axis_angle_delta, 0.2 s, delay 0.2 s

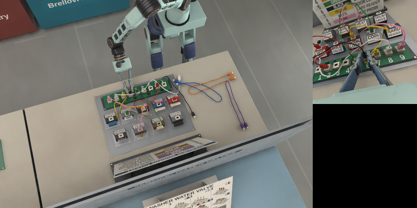R 349 -411 61, 79 0 -62, -2 -100 -2, 15. Base. Camera 1022 -540 1550, -33 15 -93, 34 94 3

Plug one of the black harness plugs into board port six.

position: 0.0 0.0 -0.4; rotation: 0.82 -0.42 0.40 0.1; gripper: 0.0
